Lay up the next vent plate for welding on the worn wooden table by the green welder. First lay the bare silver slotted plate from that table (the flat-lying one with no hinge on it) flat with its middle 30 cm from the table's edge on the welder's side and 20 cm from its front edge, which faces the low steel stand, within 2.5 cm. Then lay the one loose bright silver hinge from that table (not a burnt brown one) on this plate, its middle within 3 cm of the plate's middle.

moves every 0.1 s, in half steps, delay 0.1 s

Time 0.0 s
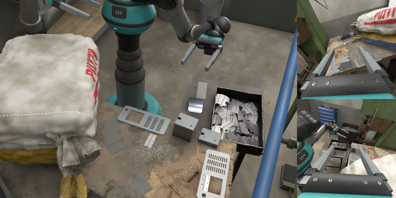C546 R458624470591531474475494403080e388666511 L543659444448516416417515554080e549690543

hold
L494504499499504497500
L483508494499508490500
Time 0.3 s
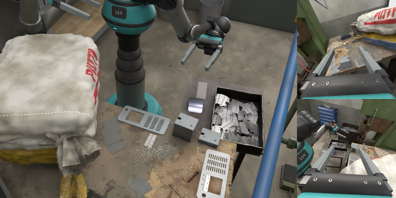C546 R458624470591531474475494403080e388666511 L543659444448516416417515554080e549690543

L471512489496514483500
L465518488497518479500
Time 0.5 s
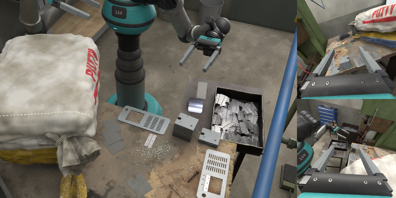C546 R458624470591531474475494403080e388666511 L541660443445518418420519557080e550690543

L461522487494520475500
L456524487494524472500
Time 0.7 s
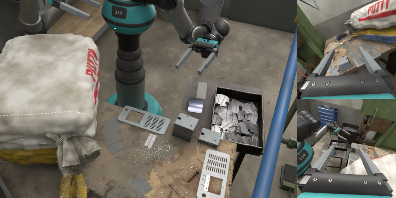C546 R458624470591531474475494403080e388666511 L537662442441521422426526562080e552690541

L454524488494526472500
L455524489494524472500
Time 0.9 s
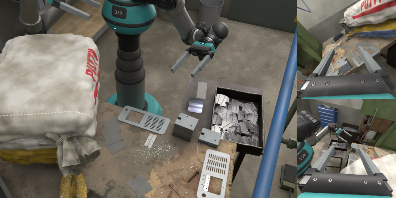C546 R458624470591531474475494403080e388666511 L532665441437525427436536568080e554689538

L456524491492524471500
L459524494492526471500
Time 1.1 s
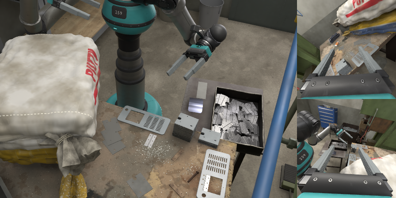C546 R458624470591531474475494403080e388666511 L527668439433530432446544572080e556689535

L462524493492526474500
L461524495492524474500
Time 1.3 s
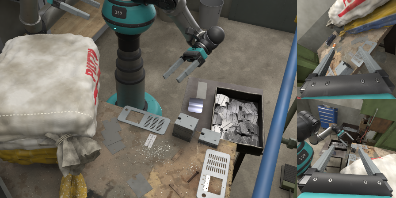C546 R458624470591531474475494403080e388666511 L522670439430535438459551575080e559688532

L462524497491524473500
L463524498491526473500
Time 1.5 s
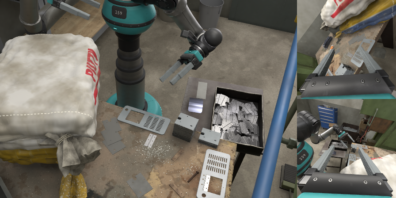C546 R458624470591531474475494403080e388666511 L518673438428541443471557577080e561688529

L466522498492526474500
L466522498492526474500
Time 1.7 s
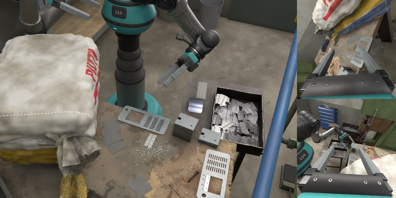C546 R458624470591531474475494403080e388666511 L514676438427546449485562577080e564687525

L469524497491526473500
L471526498491526473500
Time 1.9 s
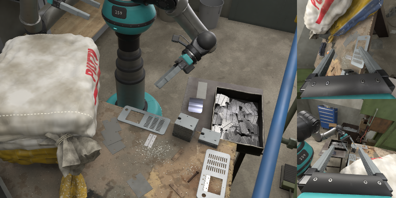C546 R458624470591531474475494403080e388666511 L511678438427552455499565576080e567685521

L471524501492526474500
L471524501492526474500
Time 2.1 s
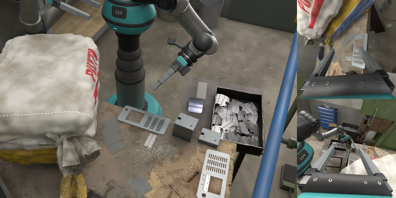C546 R458624470591531474475494403080e388666511 L508681438429558460513567573080e569683517

L472524499492526474500
L474524500491526473500
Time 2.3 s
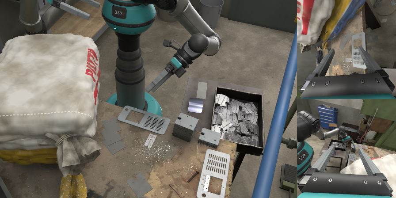C546 R458624470591531474475494403080e388666511 L504684438431563465527567569080e572681512

L474522500491526473500
L474522500491526473500e508478446
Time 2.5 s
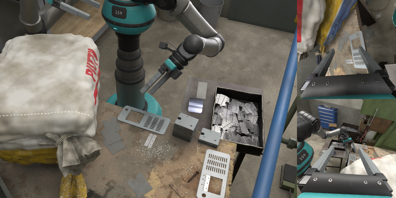C546 R458624470591531474475494403080e388666511 L502686438435569470540566564080e574678506

L475522499491526476500
L475522499490526475500
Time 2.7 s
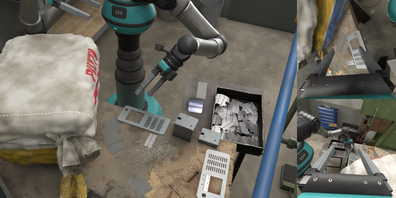C546 R458624470591531474475494403080e388666511 L500688438438573472549564559080e575676500

L477522500490526475500
L477520500490526475500
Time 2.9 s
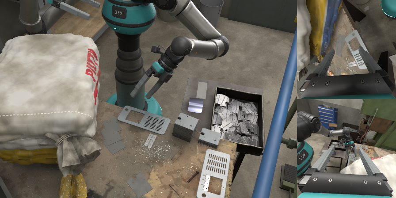C546 R458624470591531474475494403080e388666511 L496691437444579476564560549080e575673494

L477520500488526474500
L479520499487524475500
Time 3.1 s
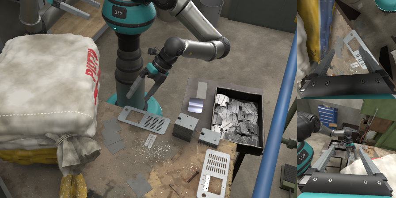C546 R458624470591531474475494403080e388666511 L494693437450584478574555540080e575670488

L481518500487524475500
L483518501487526475500
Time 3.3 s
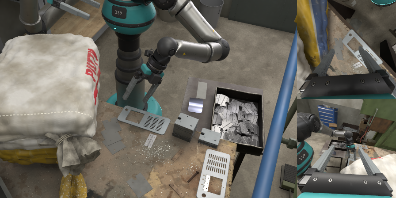C546 R458624470591531474475494403080e388666511 L492696437456587478582549530080e573669483

L483518501486526477500
L486518500486526477471
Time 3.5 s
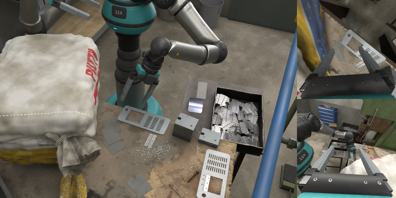C546 R458624470591531474475494403080e388666511 L490698437462590478589542519080e570669479

L487518502486526477500
L488518500484526476500
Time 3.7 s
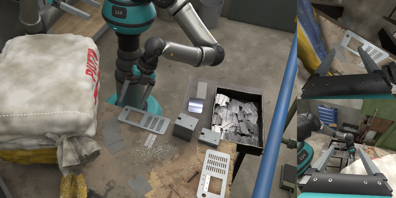C546 R458624470591531474475494403080e388666511 L488700437468592476593535508070e567670476

L490518501483526478500
L489516503485526479500
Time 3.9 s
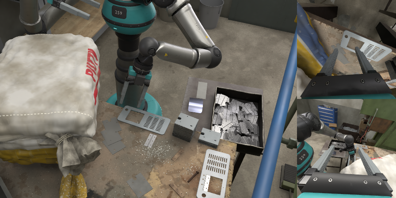C546 R458624470591531474475494403080e388666511 L487702437473593474596527497052e563670473

L486516503485526479500
L486516500482528480500
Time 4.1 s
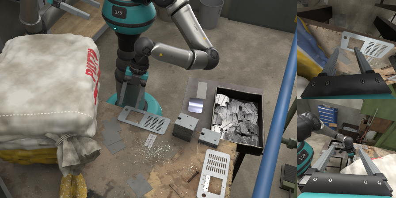C546 R458624470591531474475494403080e388666511 L486703437478593471597518486051e561671471

L486516500484526483500
L487514502488522485500
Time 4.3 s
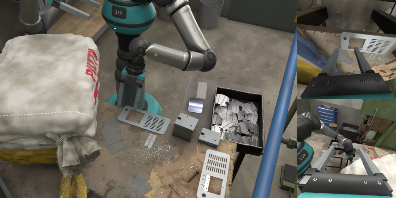C546 R458624470591531474475494403080e388666511 L484705437482593467596510475051e558672470

L487514499489516488500
L487514499491512492500
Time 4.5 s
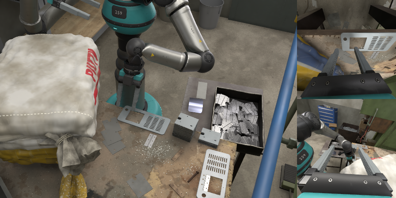C546 R458624470591531474475494403080e388666511 L483707437484592464594504467051e556673469

L490510501
L496504502498502499500
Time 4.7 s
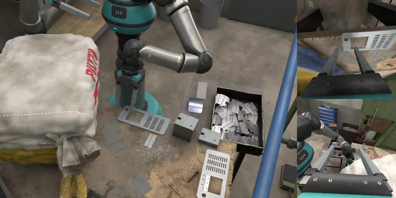C546 R458624470591531474475494403080e388666511 L482708437485591462593500464051e555673469

L499502502
hold
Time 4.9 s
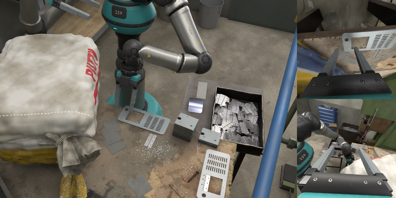C546 R458624470591531474475494403080e388666511 L481708438485591462593500463051e554674469

hold
L500502500
L502506501
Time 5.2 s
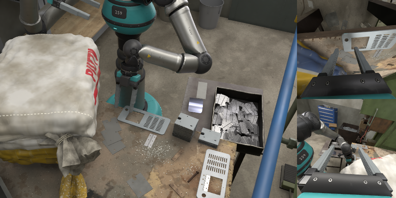C546 R458624470591531474475494403080e388666511 L481709438485591462593500463051e554674469

L502508501500502500500
L502510501
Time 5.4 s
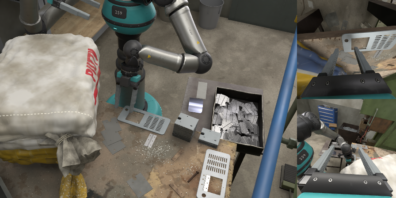C546 R458624470591531474475494403080e388666511 L482709438485591462593500463051e554674469

L502510501502502501500
L502508501
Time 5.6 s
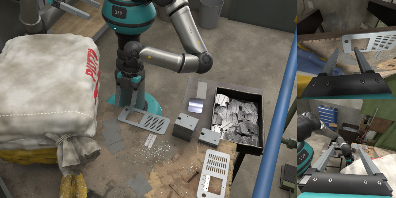C546 R458624470591531474475494403080e388666511 L482710438485591462593500462051e555674469

L500508500500502500500
L500512500
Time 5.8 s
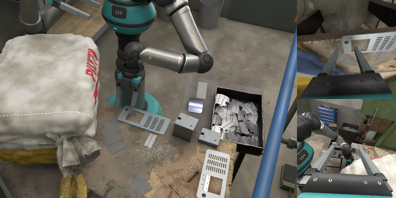C546 R458624470591531474475494403080e388666511 L482711438484591463592501462051e556674470

L503512499
L503512499
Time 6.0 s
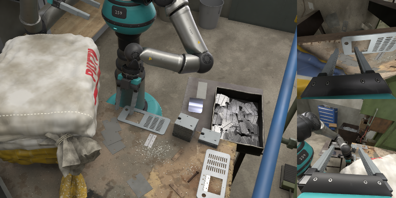C546 R458624470591531474475494403080e388666511 L482713438484591463592500461051e556674470

L500510500
L499510502
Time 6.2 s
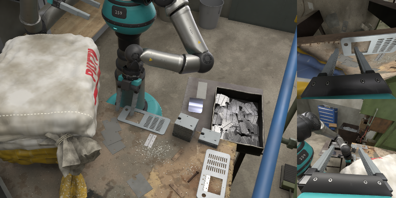C546 R458624470591531474475494403080e388666511 L482714438484591463592500461051e556674471

L499512502
L500500500
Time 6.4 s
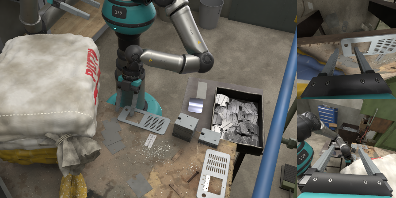C546 R458624471591531474475494403080e388666511 L482714438484591462592500461051e556675471

hold
hold
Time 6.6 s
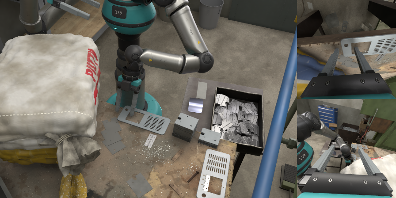C546 R458624470591531474475494403080e388666511 L482714438484591463592500461051e556675471

hold
hold
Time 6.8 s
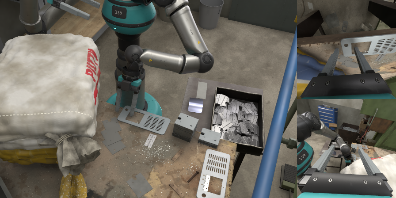C546 R458624470591531474475494403080e388666511 L482714438484591463592500461051e556675471

hold
L500500500500500500460
L500500500500500500460
L500500500500500500460
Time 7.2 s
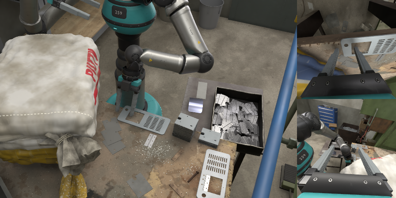C546 R458624470591531474475494403080e388666511 L482714438484591463592500461047e556675471

L499500502500500500462
hold
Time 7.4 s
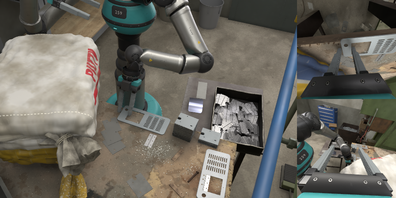C546 R458624470591531474475494403080e388666511 L482714438484591463592500461031e556675471

L500500500
hold
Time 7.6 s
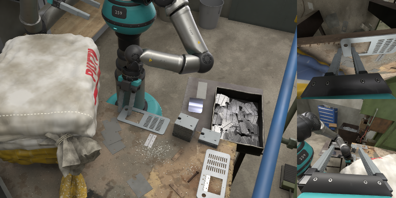C546 R458624470591531474475494403080e388666511 L482714438484591463592500461031e556675471

L500492500
L500482500
L501472498
